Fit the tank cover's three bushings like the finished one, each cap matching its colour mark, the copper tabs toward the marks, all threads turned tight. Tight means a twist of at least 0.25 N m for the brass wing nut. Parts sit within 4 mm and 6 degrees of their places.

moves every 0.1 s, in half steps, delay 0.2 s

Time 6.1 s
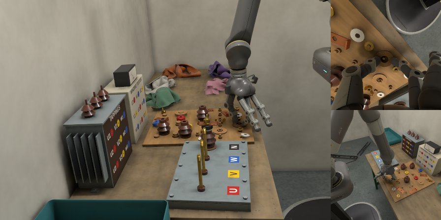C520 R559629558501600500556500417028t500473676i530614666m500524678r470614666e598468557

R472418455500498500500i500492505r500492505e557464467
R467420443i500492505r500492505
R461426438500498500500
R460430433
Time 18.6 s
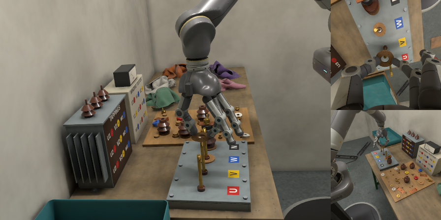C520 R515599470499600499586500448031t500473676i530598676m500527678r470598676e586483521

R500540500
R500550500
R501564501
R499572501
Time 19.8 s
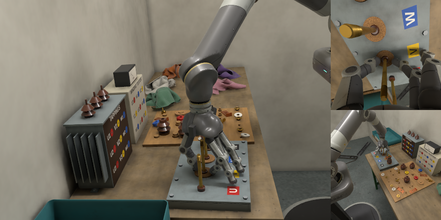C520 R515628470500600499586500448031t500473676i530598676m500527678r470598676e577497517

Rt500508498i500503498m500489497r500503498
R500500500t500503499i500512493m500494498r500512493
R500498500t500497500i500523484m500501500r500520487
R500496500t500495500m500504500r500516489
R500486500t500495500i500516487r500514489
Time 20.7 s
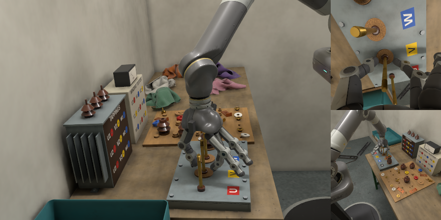C520 R515621471499600499585500447039t500468676i530624657m500530678r470623658e579493518

R496416561499522499500m500501500
R493420572501528499500
R493428580501530499500
R492440586500532497500
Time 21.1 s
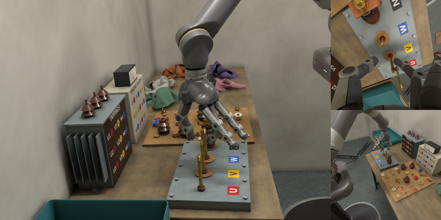C520 R514603483499600499575500434042t500466676i530625657m500532678r470625657e587480526

R491454593500536497500
R490472596501536499500
R492486595501536499500
R493496596501536499500
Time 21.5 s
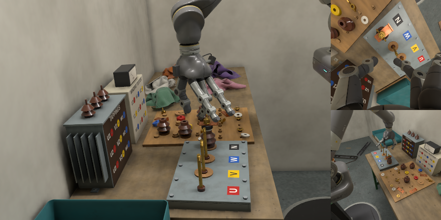C520 R512592503499600499555499416042t500466676i530625657m500532678r470625657e592473535

R492500597500536500500
R492502597500536500500
R490500596501536499500
R490498596501536499500
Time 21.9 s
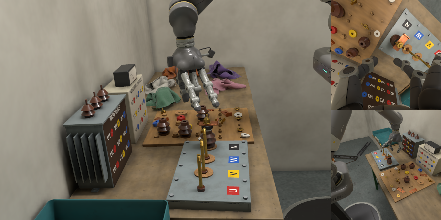C520 R510592525499600499529499404042t500466676i530625657m500532678r470625657e593471542

R490500596500536500500
R490502599500536500500
R492504597501536499500e494508520
R492510597503536500500
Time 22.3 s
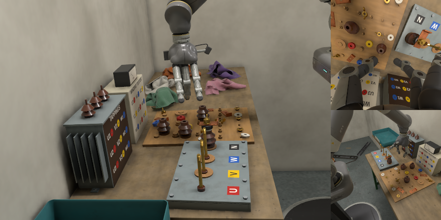C520 R508592547500600499501499400042t500466676i530625657m500532678r470625657e592471549

R492518595500536500500
R492530597500536500500
R490538596500536500500
R492544595501536501500
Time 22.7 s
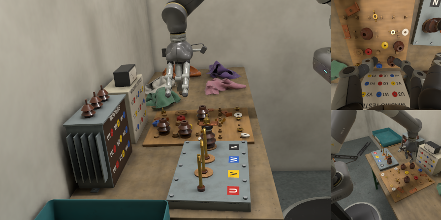C520 R506596569500600499473499404042t500466676i530625657m500532678r470625657e589475555

R492548595501536501500
R492552592500534500500
R492554586500532500500
R494552571503526500500
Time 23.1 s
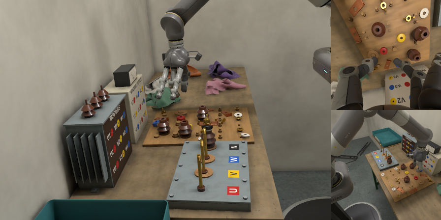C520 R504607589500600499447499415042t500466676i530625657m500532678r470625657e582484563

R495546551501518501500
R498536527501510501500
R501526513501506501500
R500514503
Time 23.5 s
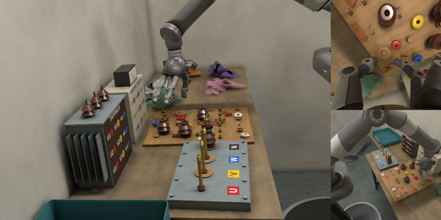C520 R503617602501600499434500424042t500466676i530625657m500532678r470625657e577492569

R500506500
hold
hold
hold
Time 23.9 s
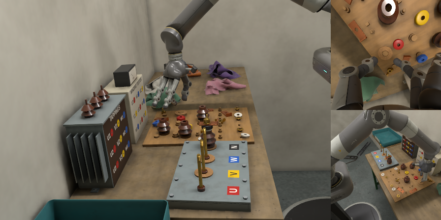C520 R503619602500600500434500425042t500466676i530625657m500532678r470625657e576493569

R499510499
R499522499
R499532499
R500536500
R501532499e487518495
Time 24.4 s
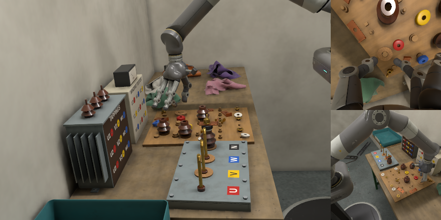C520 R502622602500600500434500425042t500466676i530625657m500532678r470625657e575495570

R501526499e490514495
R500518500
R501512501t500505500m500496500
R501506501m500495500
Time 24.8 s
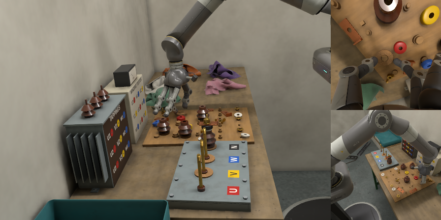C520 R502629601500600500434500425042t500466676i530625657m500532678r470625657e573499569

R500504500t500505500m500495500
Rt500505500m500499500
Rt500506500
hold
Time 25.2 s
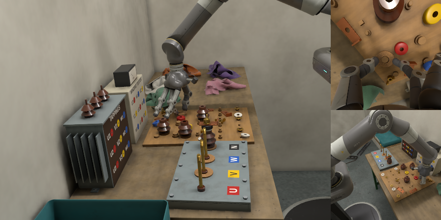C520 R503630602500600500434500425035t500469676i530625657m500528678r470625657e573499570

Rt500505500
Rt500505500
Rt500502499m500496499
Rt500505498i500497503m500491498r500497503
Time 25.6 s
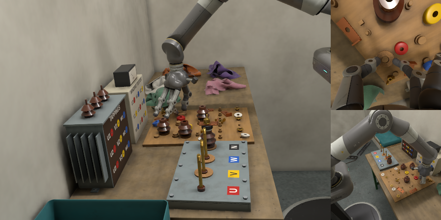C520 R503630602500600500434500425031t500474676i530625657m500529678r470625657e573499569

Rt500508497i500492507m500487496r500492507
R499502499i500491508
R499492499i500491507r500491507
R500476497i500491507r500491507
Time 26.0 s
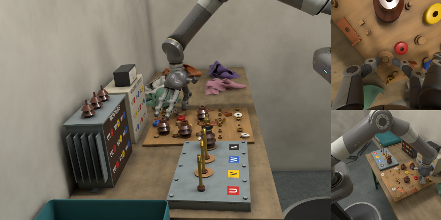C520 R503630602500600500434500425029t500474676i530619662m500527678r470619662e573499569

R502448487500502500500i500492505r500492506
R501428475500504500500i500493505r500493505
R502418458500508500500r500496502
R502418441500512500500i500495503r500498501
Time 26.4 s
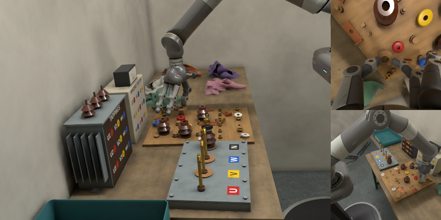C520 R503620599499600500433500426027t500475676i530609670m500526677r470610669e576492567

R503420429501514499500i500498501r500499500
R503426424500514497500r500495503
R505432420499516499500i500498501
R503438415499516499500r500494503
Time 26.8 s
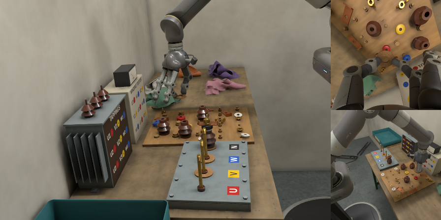C520 R503602584499600500426500433027t500475676i530605672m500526677r470606671e583481557

R505452408499518499500
R504466401500520500500i500497501
R504484398501520499500r500496501e515488443
R504496395500520497500i500497501r500496502e508496444
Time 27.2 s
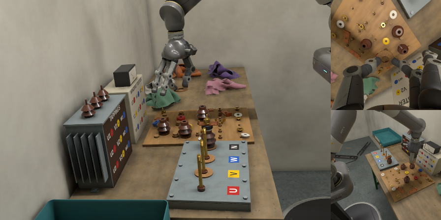C520 R505591563499600500417499445027t500475676i530602673m500526677r470600674e590474546

R503500394499520499500i500496502r500495502e509498448
R506500397500520500500i500495502
R506500397500520500500
R504500395500520500500
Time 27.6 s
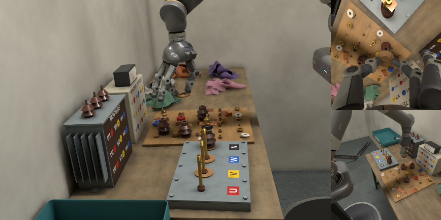C520 R506590540500600501409500459027t500475676i530598675m500526677r470595676e592473534

R504500395499520501500
R504500395499520501500
R506500397500520500500
R504500395500518500500
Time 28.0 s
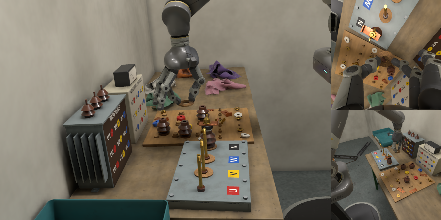C520 R507590517499600501403500474027t500475676i530595676m500526677r470594676e594475523

R504500395499520501500
R506500397499520501500
R506500394499520499500
R506500394499520499500e504530445
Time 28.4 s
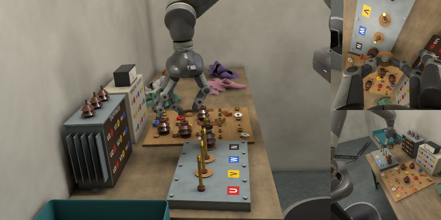C520 R508590493499600501401499489027t500475676i530595676m500526677r470594676e595478512

R504500395499520501500
R506500397499520501500
R504500401499518501500
R502504405500518500500
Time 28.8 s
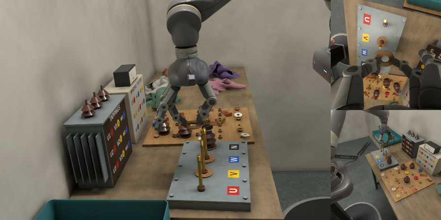C520 R510590469500600501400500506027t500475676i530595676m500526677r470594676e596485501

R503510421500516500500
R502518441499512501500
R501522466499506501500
R501522483499502501500
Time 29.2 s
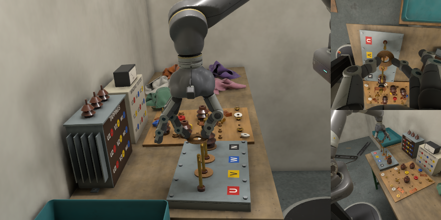C520 R510593451500600501402500518027t500475676i530595676m500526677r470594676e595494492

R500518494
R501510499
hold
hold
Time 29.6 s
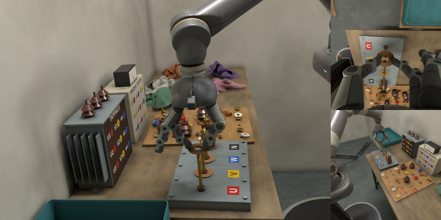C520 R511597449499600501402499519027t500475676i530595676m500526677r470594676e595496491

hold
hold
R499500501503502497500
R496502501503502494500
R496506501503500494500
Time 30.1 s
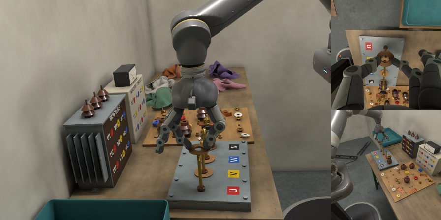C520 R511597449500600502402500519027t500475676i530595676m500526677r470594676e594497490

R499510501
R500512500
R500516500
R500522500
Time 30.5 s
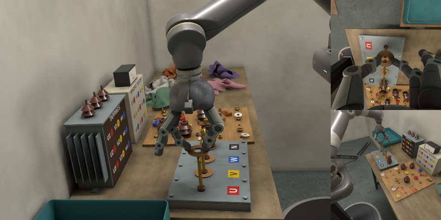C520 R510599449502600503402502519027t500475676i530595676m500526677r470594676e592500490

R500530500
R500540500
R500550500
R500562500
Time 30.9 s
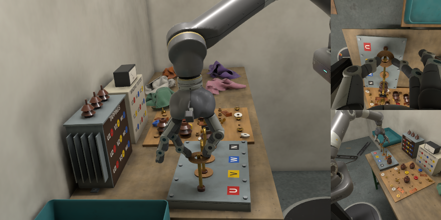C520 R510606449503600503402502519027t500475676i530595676m500526677r470594676e591503489

R501570501
R501566501
R500554500
R499540501
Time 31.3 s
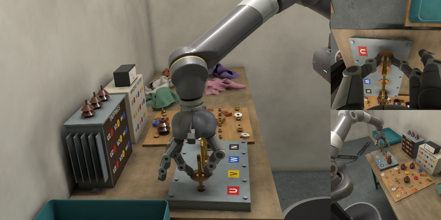C520 R510620449503600503402502519027t500475676i530595676m500526677r470594676e588510488

R499528501
R500518500
R500510500
hold
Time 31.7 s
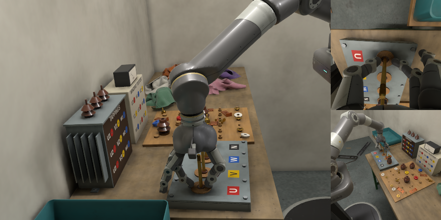C520 R510627449503600503402502519027t500475676i530595676m500526677r470594676e587514487

hold
Rm500490497r500501500
Rt500504498i500507497m500493498r500508496
R500498500t500497500i500520489m500499500r500520489
R500494500t500493500i500522486m500504501r500522487
R501484501t500493500i500520486m500505501r500519487
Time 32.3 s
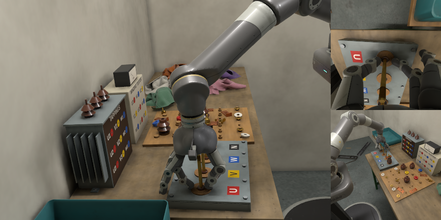C520 R510628449502600503402502519027t500475676i530603673m500525677r470602673e587514487

R503472503i500513489r500513490
R501448513r500508493
R502426526m500501500
R505416547m500499500
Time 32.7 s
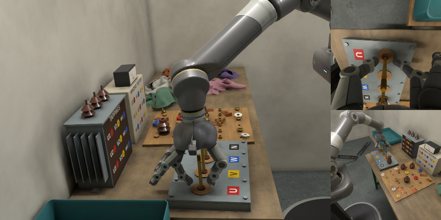C520 R510621450502600503402502519038t500468676i530623658m500530678r470623658e589509488

R509416563r500504497e526428528
R510424575t500501500e527428532
R511434583r500503497
R510452594
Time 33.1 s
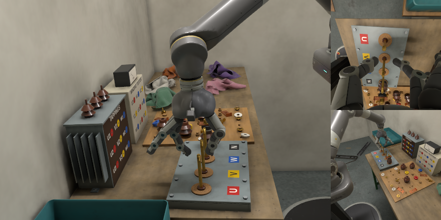C520 R512603463502600502402501519038t500468676i530624657m500529678r470624658e594493495

R513470602500500500500m500501500
R513486605
R513494605
R511500607
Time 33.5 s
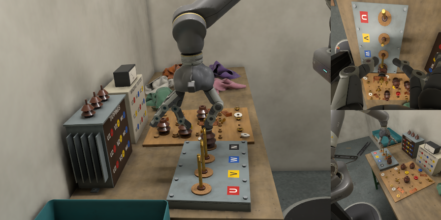C520 R514595485501600502402501519037t500468676i530624657m500529678r470625657e598480505

R513500608
R514500607500500500500
R513500605
R513500605e504482537
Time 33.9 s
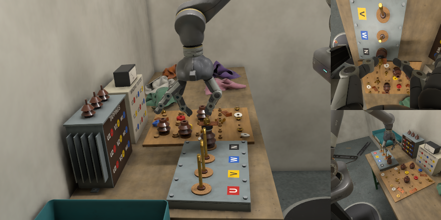C520 R517595509501600502402501519038t500469676i530624657m500530678r470625657e599473516

R513498605500502500500e504484537
R513498605e501486543
R513500608500500500500e500488544
R514502607e498492542
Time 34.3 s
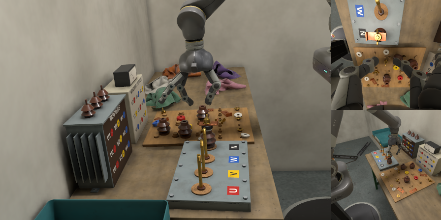C520 R519595533501600501402500520038t500469676i530624657m500530678r470625657e600469525

R513502605500500500500e495494542
R513508605e490498542
R513516605e486502540
R514528601500500500500e480510540
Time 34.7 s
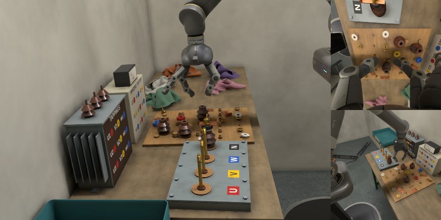C520 R522596557501600501402500519038t500469676i530624657m500530678r470625657e598468535

R513534594
R508538577
R506540557
R504536534500502503500
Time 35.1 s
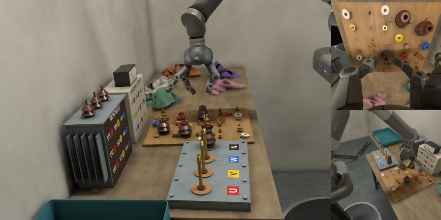C520 R525603577501600500402501519038t500469676i530624657m500530678r470625657e593471544

R502528517
R500516506
R500508500
R501504499
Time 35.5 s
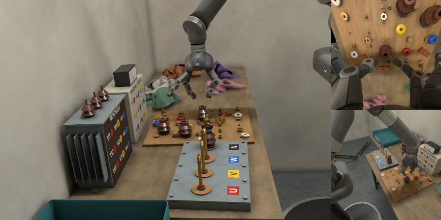C520 R525610582500600500402500520038t500469676i530624657m500530678r470625657e590474548

hold
hold
hold
R499508499
R497520500
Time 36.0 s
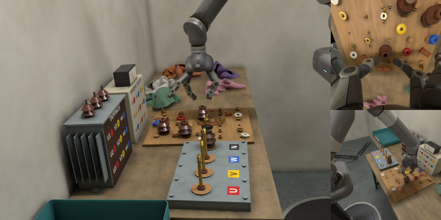C520 R525610582500600500402500520038t500469676i530624657m500530678r470625657e590474548

R499530501
R499536501
R500534500
R500526500
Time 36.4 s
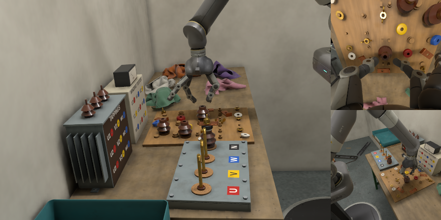C520 R525615582500600500402500520038t500469676i530624657m500530678r470625657e586477548

R501518501
R503512500t500504500m500495500
R500506500
Rt500504500m500495500
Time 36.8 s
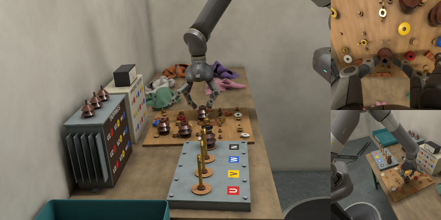C520 R525621582500600500402500520038t500469676i530624657m500530678r470625657e584480549

R500502500t500504500m500495500
Rt500499500m500495500
Rm500495500
Rt500501500m500499500
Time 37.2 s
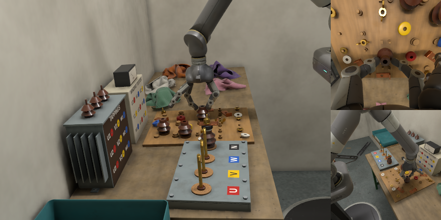C520 R525622582500600500402500520028t500473676i530624657m500524678r470625657e584480549

Rt500506499i500500501m500492497r500497502
Rt500512497i500497503m500484494r500493506
Rt500515495i500493506m500478491r500493506
Ri500493506r500492506
